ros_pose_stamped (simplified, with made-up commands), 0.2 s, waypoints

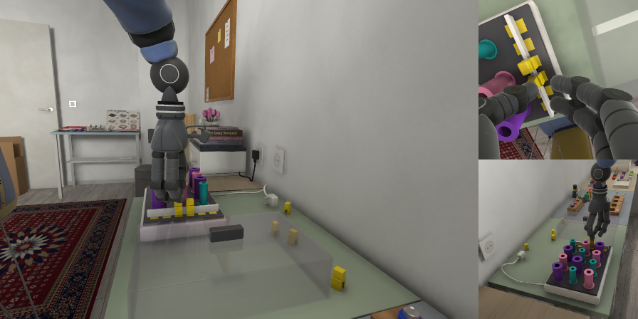R 595 -184 105, 1 3 -100, -41 -91 -3, 15, tips 0 -37 175, 15 0 170, -15 0 171. Base. Camera 556 -750 301, 32 93 -18, 95 -32 4
pose: {position: {x: 0.5948, y: -0.1840, z: 0.1053}, orientation: {x: -0.978, y: 0.209, z: -0.003, w: 0.015}}
gripper: {position: 0.0146}
thumb: {thumb_x: 0.0000, thumb_y: -0.0372, thumb_z: 0.1752}
index: {index_x: 0.0152, index_y: -0.0003, index_z: 0.1700}
middle: {middle_x: -0.0152, middle_y: 0.0000, middle_z: 0.1709}
base: {forward: 0.0000, left: 0.0000, turn_left: 0.000}

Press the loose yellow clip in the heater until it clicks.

pose: {position: {x: 0.5941, y: -0.1857, z: 0.0878}, orientation: {x: -0.978, y: 0.210, z: 0.002, w: 0.000}}
gripper: {position: 0.0175}
thumb: {thumb_x: 0.0000, thumb_y: -0.0408, thumb_z: 0.1777}
index: {index_x: 0.0152, index_y: -0.0002, index_z: 0.1698}
middle: {middle_x: -0.0152, middle_y: 0.0005, middle_z: 0.1710}
base: {forward: 0.0001, left: 0.0000, turn_left: 0.000}
